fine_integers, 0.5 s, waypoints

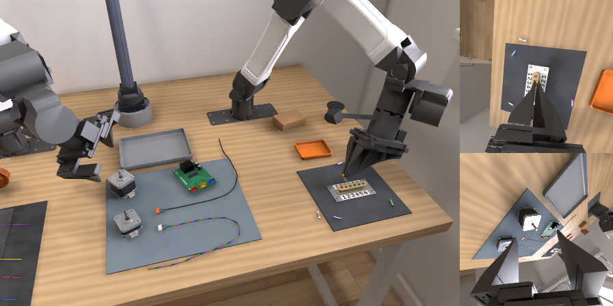R 293 -68 898, -12 58 -81, -81 41 42, 75. L 409 426 852, 27 -32 -91, -95 5 -30, 4. Camera 878 38 1362, -74 20 -64, 26 96 0
29297,-6756,89758,-13452,24888,8865,7500,40862,42581,85210,20523,-22607,6713,375

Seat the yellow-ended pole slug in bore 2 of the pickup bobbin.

29298,-6763,89756,-13447,24890,8865,7500,41474,42819,84411,23299,-17901,5445,0
